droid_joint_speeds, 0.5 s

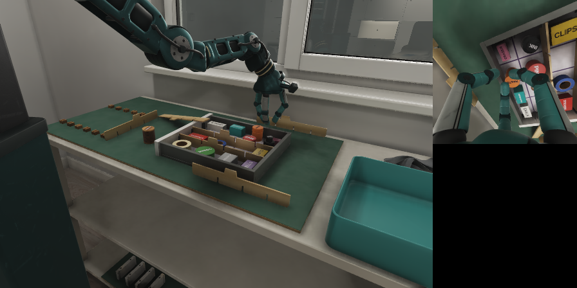R joints 40 44 50 -28 -59 -137, 508 -423 97, 3 -7 -100, -24 97 -8, 21, tips 0 -20 152, 15 9 152, -16 9 152. Torso joints 684. Base. Camera -342 -352 407, 89 10 -43, 12 -99 1

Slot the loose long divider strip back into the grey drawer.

[-0.52, -0.57, 0.81, -0.42, 0.18, 0.12, 0.82, 0.000, 0.000, 0.000, 0.000, 0.000, 0.002, 0.000, 0.000, 0.000, 0.000, 0.000, 0.000, 0.000]
